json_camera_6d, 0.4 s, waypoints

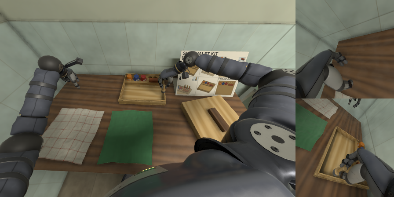R 108 -81 644, 0 62 78, -97 -19 15, 8, tips 16 35 124, 24 59 125, 6 57 125, -10 42 56, -22 42 51. L -445 -95 619, 0 61 79, 55 66 -51, 51, tips 15 -14 124, 24 -79 125, 7 -80 126, -10 -40 66, -21 -40 59. Base. Head -22 52. Camera 584, 0 -62 -79
{"right": {"position": [0.108, -0.081, 0.644], "rotation": [-0.241, 0.762, -0.601, -0.971, -0.188, 0.151], "gripper": 0.008, "thumb": [0.016, 0.035, 0.124], "index": [0.024, 0.059, 0.125], "middle": [0.006, 0.057, 0.125], "ring": [-0.010, 0.042, 0.056], "little": [-0.022, 0.042, 0.051]}, "left": {"position": [-0.445, -0.095, 0.619], "rotation": [0.832, -0.438, 0.339, 0.554, 0.660, -0.507], "gripper": 0.051, "thumb": [0.015, -0.014, 0.124], "index": [0.024, -0.079, 0.125], "middle": [0.007, -0.080, 0.126], "ring": [-0.010, -0.040, 0.066], "little": [-0.021, -0.040, 0.059]}, "base": [0.000, 0.000, 0.000], "head": [-0.390, 0.907]}

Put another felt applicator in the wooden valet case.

{"right": {"position": [0.092, -0.140, 0.689], "rotation": [-0.640, 0.605, -0.474, -0.768, -0.505, 0.393], "gripper": 0.000, "thumb": [0.016, 0.046, 0.121], "index": [0.023, 0.054, 0.123], "middle": [0.006, 0.051, 0.122], "ring": [-0.010, 0.042, 0.056], "little": [-0.022, 0.042, 0.051]}, "left": {"position": [-0.445, -0.095, 0.619], "rotation": [0.833, -0.438, 0.339, 0.554, 0.660, -0.507], "gripper": 0.051, "thumb": [0.015, -0.014, 0.124], "index": [0.024, -0.079, 0.125], "middle": [0.007, -0.080, 0.126], "ring": [-0.010, -0.040, 0.066], "little": [-0.021, -0.040, 0.059]}, "base": [0.000, 0.000, 0.000], "head": [-0.389, 0.907]}
